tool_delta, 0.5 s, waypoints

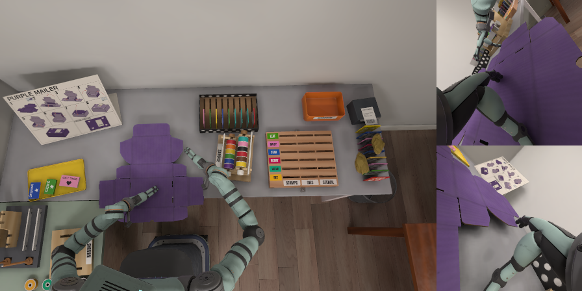R -124 1376 312, -26 93 27, -65 -37 67, 81, tips 12 -31 89, 18 110 90, 3 111 90. L -365 1407 137, 1 98 20, -81 12 -58, 81, tips 14 32 88, 18 -110 90, 4 -110 91. Base. Camera 2206, -1 96 27, 100 1 0

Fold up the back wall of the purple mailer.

R502505502500501497500t500500500i500500500m500500500 L499500502522469501500t499498502i500500500m499506503 B500500500
